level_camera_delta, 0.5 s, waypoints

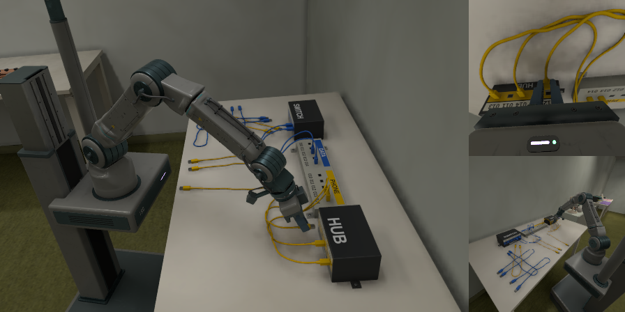R 127 762 823, 40 92 0, -1 1 100, 13. Base. Camera 816, -4 54 84, 100 8 0

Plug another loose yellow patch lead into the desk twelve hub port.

R521501502500500500488 B500500500
